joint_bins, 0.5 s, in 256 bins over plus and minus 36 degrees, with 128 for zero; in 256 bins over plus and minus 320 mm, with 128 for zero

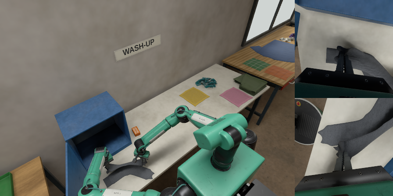R joints 81 -5 -113 74 -93 66 -45, 538 138 98, 0 0 -100, 81 59 0, 3. L joints 77 47 -102 74 -94 66 29, 661 381 98, 0 0 -100, 0 -100 0, 3. Torso joints 768. Base. Camera -91 420 1326, 65 -39 -65, -58 -81 -8

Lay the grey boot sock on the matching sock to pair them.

115 119 120 124 117 120 139 2 115 136 125 134 120 113 130 4 128 128 128 128
